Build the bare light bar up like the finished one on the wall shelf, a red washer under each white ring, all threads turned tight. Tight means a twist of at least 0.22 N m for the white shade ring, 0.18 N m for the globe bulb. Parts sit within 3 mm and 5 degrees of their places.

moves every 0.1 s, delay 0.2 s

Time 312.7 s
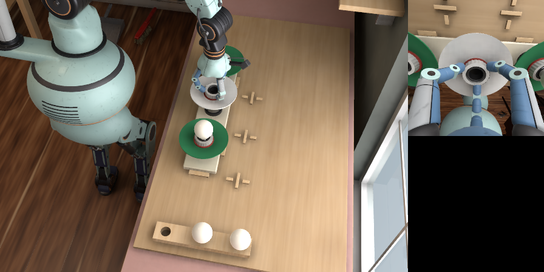C554 R509763486499600500439499421047t500469646i528514646m474518646e466630513

R500500500500497500500i470491487m522480488
hold
R500500500500499500500
hold
hold
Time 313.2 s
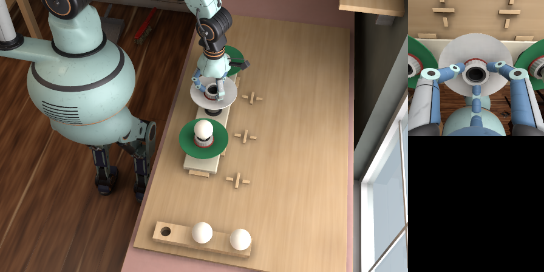C554 R509763486500600500436500423047t500469646i527515646m473517646e466630513

Rt500510497i485495495m512489495
Rt500501500i499500500m501500500
Rt500498500i502501500m498501500
Rt500496500i503502500m497502500
Rt500493500i506505500m493503500
Rt500493500i506505500m493502500
Rt500496500i504503500m495501500
hold
R500496500t500496500i503502500m496501500
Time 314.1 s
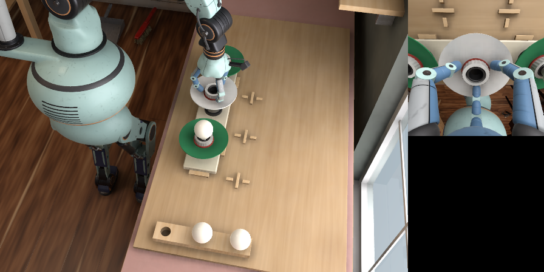C554 R509763486500600500435500424061t500461646i534519647m467521646e466630513

R500489499
R499479496500497500500
R499468490500493500500m499501500
R498465476500486500500
R497472460500476501500
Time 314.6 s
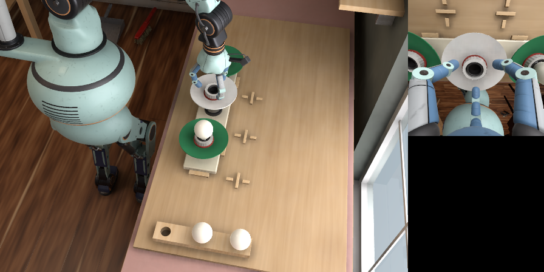C554 R509757485500600500438500422071t500456646i538521646m462521646e463627514

R496483448500468501500
R495493441500464500500
R495499437499462500500
R495501436499462500500
R495501438499462501500
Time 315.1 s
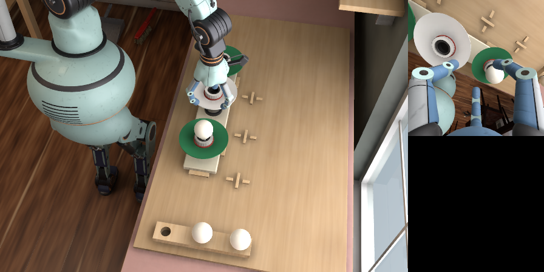C554 R507746460500600501486501401071t500456646i538521646m462522646e457625504

R494501438499462500500
R495501439499462500500
R495501437499461500500
R495502438499462500500
R495501437499462500500
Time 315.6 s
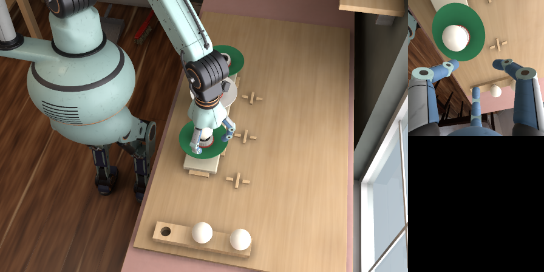C554 R504746429500600501549500413071t500456646i538521646m462522646e458635484

R495501438499462500500
R495502439499461500500
R495509441499463500500
R496520447499468500500
R497530460499475500500
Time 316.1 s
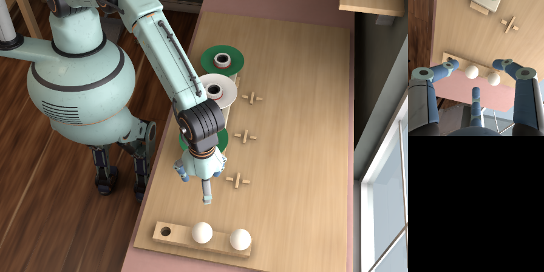C554 R501747392500600501596500473071t500456646i538521646m462522646e458652463

R499536476499484500500
R500531489499493500500
R500521496
R501511499499499499500
R501504500
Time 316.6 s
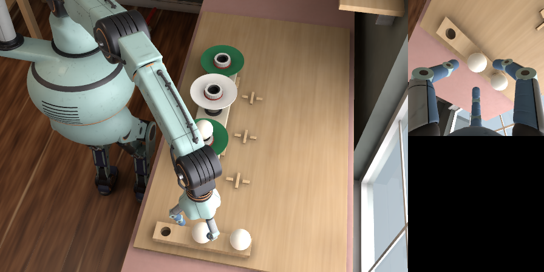C554 R499762377499600501600501505071t500456646i538521646m462522646e458677449

hold
hold
R501505500
R502510500
R503515500
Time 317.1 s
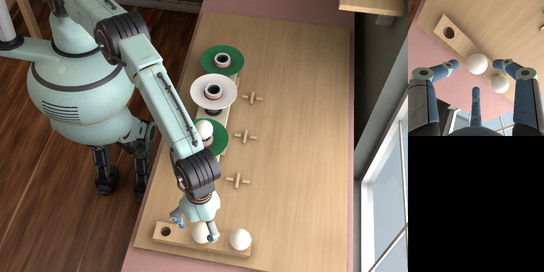C554 R499765376500600500600500506071t500456646i538521646m462522646e458678449

R502519500
R501521500
R501519500
R500514500
R500509500
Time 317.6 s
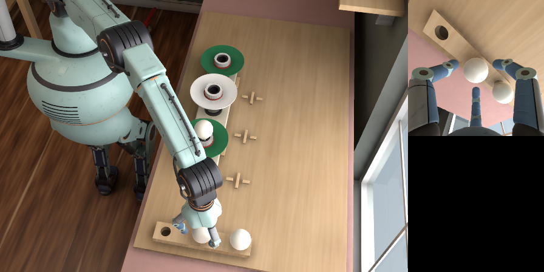C554 R500774376500600500600500506071t500456646i538521646m462522646e459683448

hold
hold
Rt500506500i495497500m505497500
Rt500512500i490494500m510494500
Ri490494500m510494500
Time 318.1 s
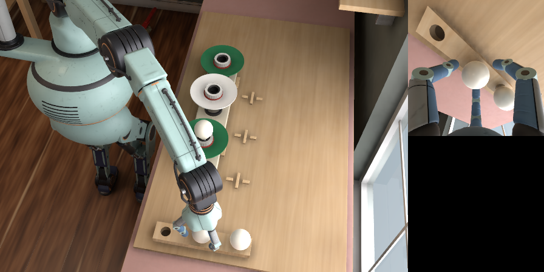C554 R500778376500600500600500506071t500456646i538521646m462522646e459686447

Rt500503500i495498499m504497499
Rt500513496i483490494m517490494
Rt500524491i470483485m530483485
Rt500531486i464479478m537479478
Rt500529486i465481479m535480479
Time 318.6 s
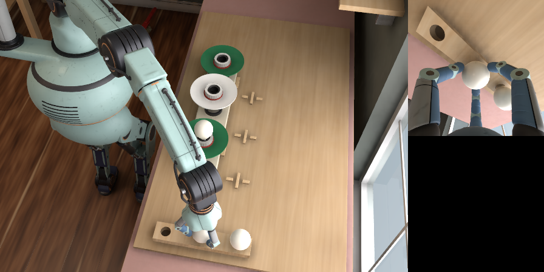C554 R500777376500600500600500506049t500467646i528516646m472516646e459686447

Rt500527488i467482481m533481481
Rt500525489i469482482m531482482
Rt500524490i470482483m531482483
R500499500t500523490i471483484m530482484
R500494500m529482484
R500486500
R500474501500499500500
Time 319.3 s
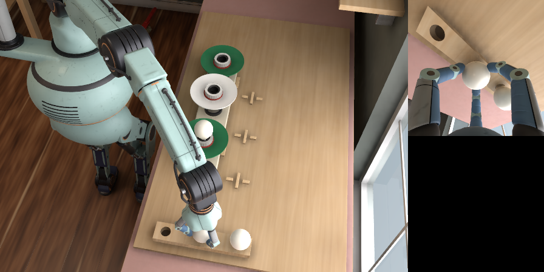C554 R500777376500600500600500506047t500469645i528515646m473516646e459686447

R500464504500497500500
R501456513500492500500
R502454525500485501500
R503460538500477501500
R504469549501471500500
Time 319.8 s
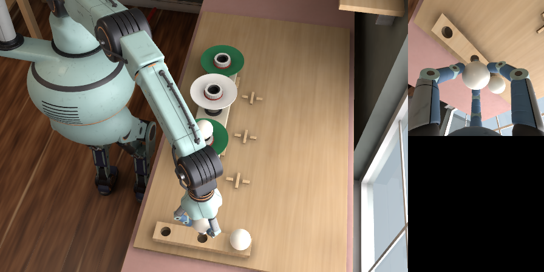C554 R501762379500600500599500512047t500468645i527515646m472516646e458673451

R504478555501467500500
R504483556500466501500
R504485557500466501500
R504485557501465501500
R505484557501465501500
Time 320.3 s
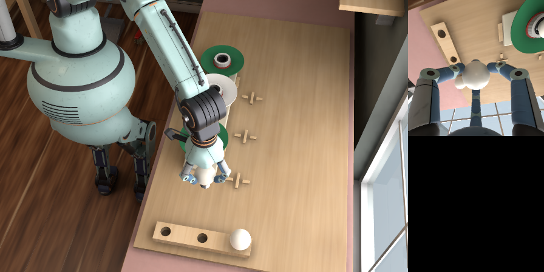C554 R503746405500600499579500562047t500468645i527515646m472516646e458645470

R505484556501466500500
R504485557501466500500
R504485557501465501500
R505484557501465501500
R505484557501465500500
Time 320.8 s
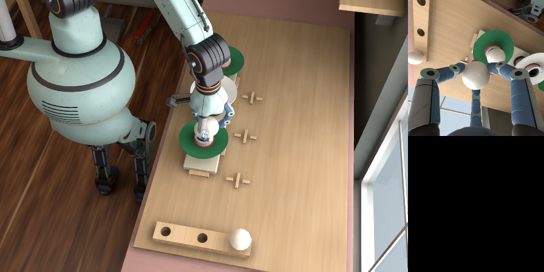C554 R505738436500600499525501597047t500468645i527515646m472516646e455629491

R504484557501466500500
R504485557501466500500
R505491556501467500500
R504499551501469500500
R503515540501475501500
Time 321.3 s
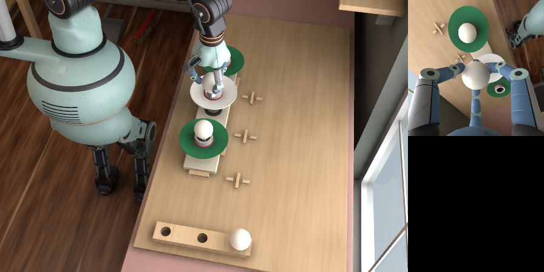C554 R507729467500600500461501592047t500468645i527516646m472516646e449619511

R503529528500482500500
R502535515500491500500
R501534506501497500500
R500525501
R500514499
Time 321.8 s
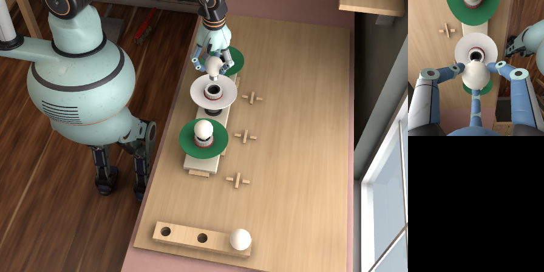C554 R509737486500600499428501569047t500468645i527516646m472516646e451620518

R500506500
hold
R500500500
hold
R500501499
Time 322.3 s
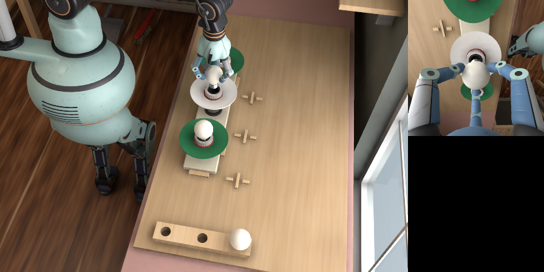C554 R509747487500600500427500569047t500468645i527516646m472516646e456622517

R500506499500501500500
R501511499500502500500
R501513500
R500512500500502500500
R500507500500512500500i471482485
R500502500500526500500
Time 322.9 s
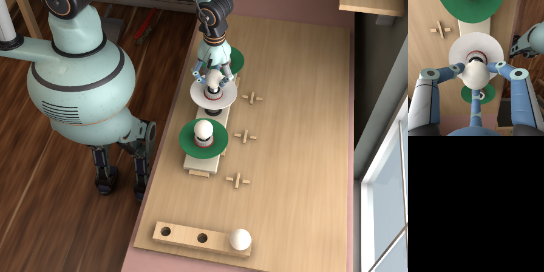C554 R509751486500600500429500570047t500468645i527516646m472516646e458624516

R500501500500541500500
R500501500500552500500
R500501500500557500500
R500501500500558500500
R500501500500558500500
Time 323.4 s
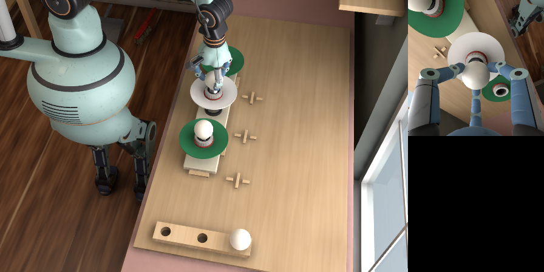C554 R509752486500600500478500598047t500468645i528515646m473516646e459625515

R500501499500557500500
R500501499500558500500
R500501500500558500500
R500501500500557500500
R500501499500557500500
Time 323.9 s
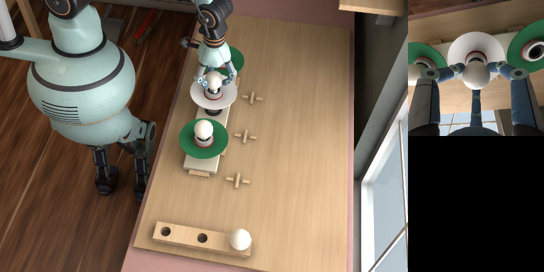C554 R509752486500600500583500556047t500468645i528515646m473516646e459625515

R500501499500558500500i471483485m528481485
R500501500500558500500
R500501500500558500500
R500501499500557500500
R500501499500559500500
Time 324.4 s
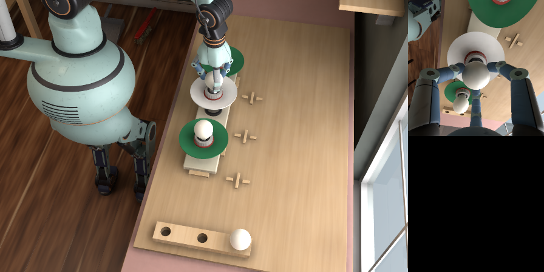C554 R509753486500600500593500463047t500468645i528515646m473516646e459625515

R500501500500559499500
R500501500500557499500t500524490i470484484m528481484
R500501500501558500500
R500501500501558500500
R500501500500558500500
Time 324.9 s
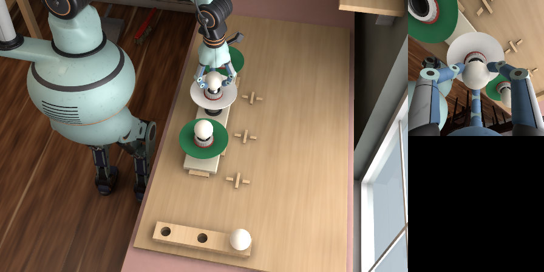C554 R509753486500600500511500401047t500468645i528515646m473516646e459625515

R500501500500559500500
R500501500500558500500
R500501500500558500500
R500501500500557500500
R500501500500557499500
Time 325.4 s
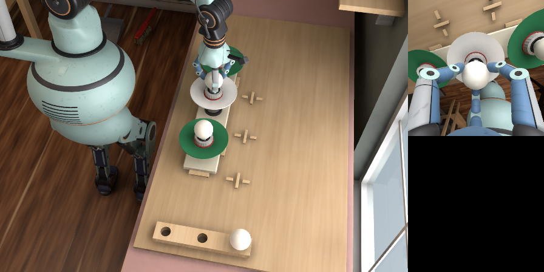C554 R509753486500600500411500454047t500468645i528515646m472516645e460625515

R500502500500555500500t500519493i477486489m523485489
R500501500500535500500t500507498i492495497m508495497
R500501500500511500500t500499500i501501500m499500500
R500501500500490500500t500497500i502502500m498501500
R500501499500474500500t500496500i503502500m497502500
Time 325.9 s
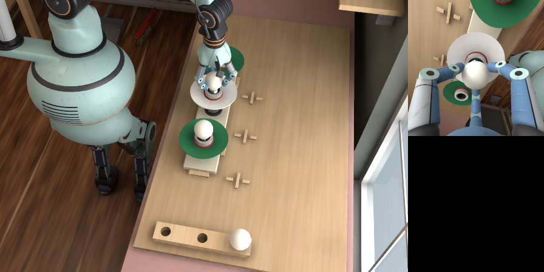C554 R509753486500600500407500536049t500467646i528515646m472516646e460625515

R500500500500459500500
R500499500500447500500t500499500
R500499500500442500500t500499500i502501500m498501500
R500499500500442500500i502502501m498501501
R500499500500442500500t500498501
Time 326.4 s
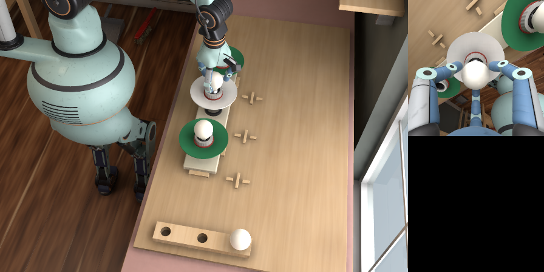C554 R509753486500600500405500469057t500463646i531517646m469518646e460625515

R500500500500442500500
R500500500500441500500
R500500500500442500500
R500500500500442500500
R500500500500441500500
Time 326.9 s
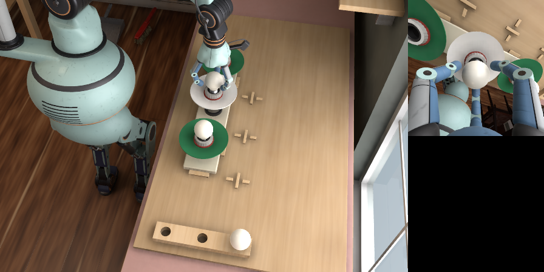C554 R509753486500600500483500401061t500461647i533519647m467519647e460625515

R500500500500442500500
R500500500500442500500
R500500500500442500500
R500500500500441500500
R500500499500442500500
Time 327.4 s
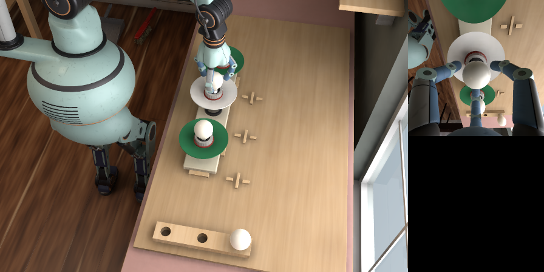C554 R509753486500600500580500440061t500461647i533519647m467519647e459625515

R500500499500443500500
R501500500499442500500
R500500500499441500500
R500500500500442500500
R500500500500442500500
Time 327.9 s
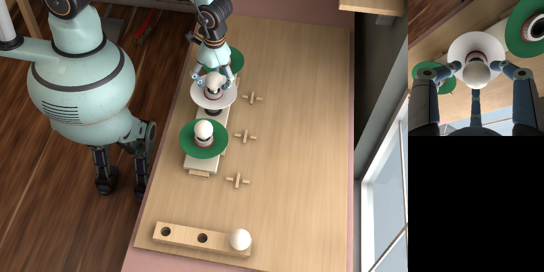C554 R509753486500600500589500545061t500461647i533519647m467519647e459625515

R500500500499441500500
R500500500499441500500
R500500500500442500500
R500500500500442500500
R500500500499441500500
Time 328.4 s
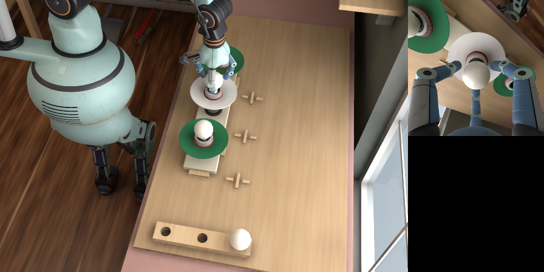C554 R509753486500600500502500600061t500461647i533519647m467519647e459625515

R500500500499446500500
R500500500500466500500
R500500500500488500500
hold
hold
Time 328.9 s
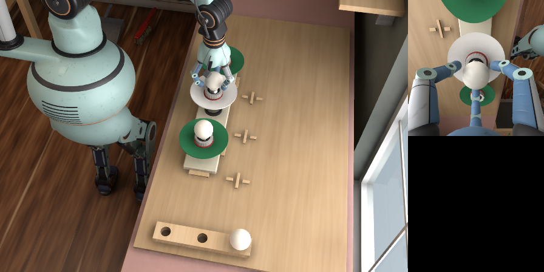C554 R509753486500600500426500567061t500461647i533519647m467519647e459625515

R500500500500501500500t500505500i496497500m505498500
R500500500500504500500
R500500500500514500500t500505500i496497500m505498500
R500500500500527500500t500505500i495498500m501499500
R500500500500541500500t500506499i492496498m507495498
R500501500501552500500t500516494i479488491m521486491
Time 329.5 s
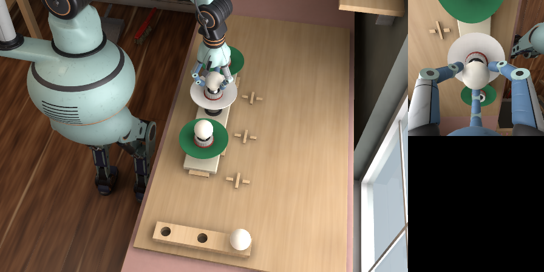C554 R509753486500600500432500573053t500466647i530517647m470518647e459625515

R500501500501557500500t500525489i468482482m533480482
R500500500500559500500t500523490i471484484m529482484
R500500500500559500500t500520492i473486487m527483487
R500500500500558500500t500519493i475487488m525484488
R500500500500559500500t500518493m524484488
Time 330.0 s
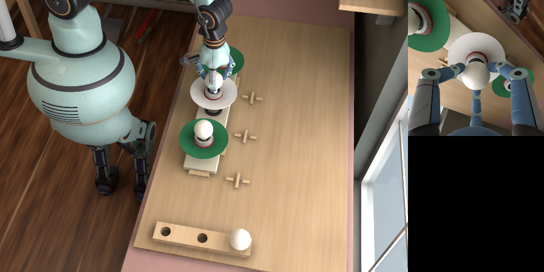C554 R509753486500600500520500598047t500469646i528515646m473517646e460625515

R501500500500558500500i476487489
R501500499501558500500i476488489m523485489
R500500499501559500500t500518493
R500500499500559500500
R500500499500558500500
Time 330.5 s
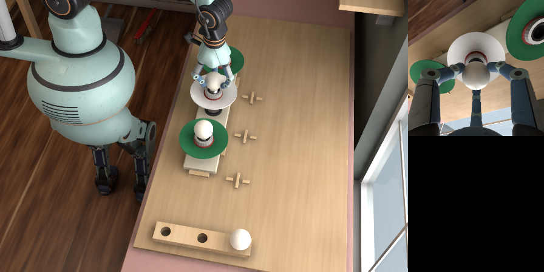C554 R509753486500600500596500528048t500469646i528515646m473517646e460625515

R500500499500559499500
R500500499500559499500
R500500499500559500500i474488489m523484489
R500500499500559500500
R500500499500558500500
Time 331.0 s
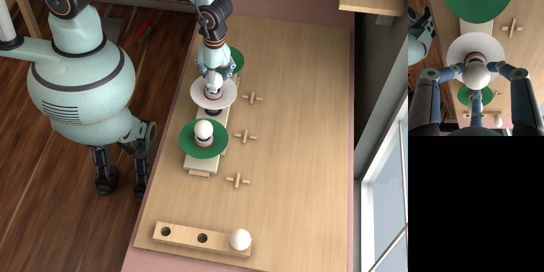C554 R509753486500600500569500428048t500468646i528515646m473517646e460625515

R499500499500558500500
R499500499500558499500
R499500500500558499500
R499500500500558500500t500520492i475489488m525485488
R499500500500558500500
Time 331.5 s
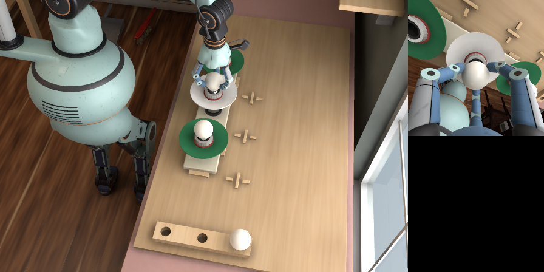C554 R509754486500600500467500406048t500468646i527515646m472516646e460625515

R499500500500559500500
R499500500500558500500
R500500500500558500500
R500500500500554500500t500515495i480491492m520488492
R500500500500535500500t500505499i493497498m507496498
